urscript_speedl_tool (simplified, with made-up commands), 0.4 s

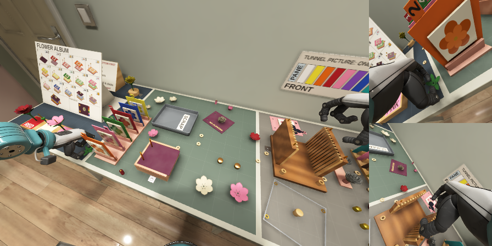R 396 266 231, 0 100 0, -3 0 100, 38, tips 15 11 114, 15 83 115, 6 44 74. L -383 450 283, 0 100 0, -26 -1 -97, 7, tips 17 -30 106, 18 -61 108, 6 -43 69. Base. Head 11 46. Camera 448, 0 72 69, 100 0 0

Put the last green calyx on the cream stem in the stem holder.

right: speedl(in_tool([0.000, 0.000, 0.000, 0.00, 0.00, 0.00]), a=5)
right: rq_move(155)
right: set_thumb([0.000, 0.000, 0.000])
right: set_index([0.000, 0.000, 0.000])
right: set_middle([0.000, 0.000, 0.000])
left: speedl(in_tool([-0.001, 0.001, -0.052, 0.00, 0.00, 0.00]), a=5)
left: rq_move(240)
left: set_thumb([0.000, 0.000, 0.000])
left: set_index([0.000, 0.000, 0.000])
left: set_middle([0.000, 0.000, 0.000])
set_base([0.000, 0.000, 0.000])
set_head([0.00, 0.00])
